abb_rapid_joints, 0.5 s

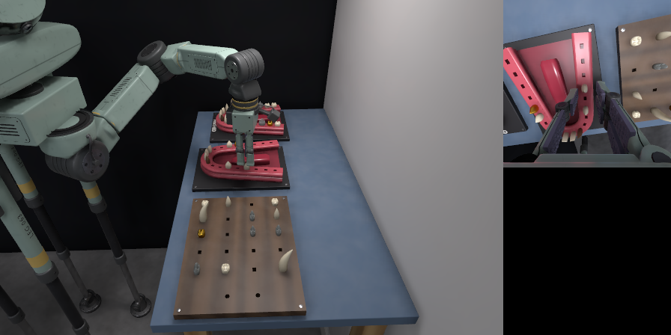R joints -74 112 73 108 64 98 -38, 646 107 80, 0 1 -100, -2 -100 -1, 30. Torso joints 570. Camera 770 -622 584, -12 80 -59, 99 14 -1
MoveAbsJ [-73.5,112.4,72.9,107.5,63.7,98.4,-38.0], vmax, fine, tool0;
g_MoveTo 30.1;
Set_torso [569.7];

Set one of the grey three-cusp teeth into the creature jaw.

MoveAbsJ [-64.3,110.1,71.6,107.0,65.5,100.5,-16.8], vmax, fine, tool0;
